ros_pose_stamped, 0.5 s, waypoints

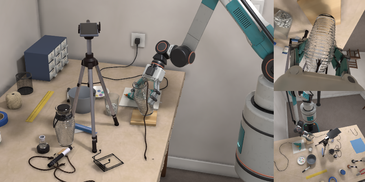R 590 -71 131, 27 63 -73, -90 43 3, 83. Camera 300 1512 1017, 17 -87 -47, -98 -21 3
pose: {position: {x: 0.5898, y: -0.0705, z: 0.1307}, orientation: {x: -0.493, y: 0.789, z: 0.209, w: 0.302}}
gripper: {position: 0.0834}

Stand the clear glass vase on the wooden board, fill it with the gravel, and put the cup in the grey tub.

pose: {position: {x: 0.5874, y: -0.0944, z: 0.1346}, orientation: {x: -0.517, y: 0.705, z: 0.293, w: 0.386}}
gripper: {position: 0.0736}
